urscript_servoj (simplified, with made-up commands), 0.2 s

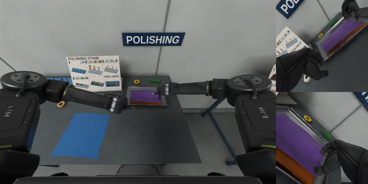R joints 89 35 -121 91 41 -47 89, 597 -164 67, 2 0 -100, 100 -4 2, 47, tips 13 10 105, 17 69 105, 4 69 106, -11 70 103, -23 71 92. L joints 91 34 -120 121 35 -69 105, 466 82 103, 0 -1 -100, -100 4 0, 20, tips 13 -23 104, 18 -56 105, 4 -56 105, -11 -56 102, -23 -58 92. Torso joints 810. Base. Head 0 48. Camera 134 0 628, 67 0 -75, 0 -100 0
right: servoj([1.5501, 0.6042, -2.1188, 1.5928, 0.7224, -0.8214, 1.5570])
right: rq_move(106)
right: set_thumb([0.013, 0.010, 0.105])
right: set_index([0.017, 0.069, 0.105])
right: set_middle([0.004, 0.069, 0.106])
right: set_ring([-0.011, 0.070, 0.103])
right: set_little([-0.023, 0.071, 0.092])
left: servoj([1.5926, 0.5901, -2.0897, 2.1090, 0.6060, -1.1973, 1.8260])
left: rq_move(192)
left: set_thumb([0.013, -0.023, 0.104])
left: set_index([0.018, -0.056, 0.105])
left: set_middle([0.004, -0.056, 0.105])
left: set_ring([-0.011, -0.056, 0.102])
left: set_little([-0.023, -0.058, 0.092])
set_torso([0.810])
set_base([0.000, 0.000, 0.0000])
set_head([-0.0014, 0.8375])

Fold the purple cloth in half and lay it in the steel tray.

right: servoj([1.5492, 0.6030, -2.1188, 1.5900, 0.7239, -0.8199, 1.5558])
right: set_thumb([0.013, 0.009, 0.104])
right: set_middle([0.004, 0.070, 0.106])
left: servoj([1.5926, 0.5899, -2.0895, 2.1073, 0.6072, -1.1959, 1.8249])
left: rq_move(191)
left: set_middle([0.004, -0.055, 0.105])
set_base([0.001, 0.000, 0.0000])
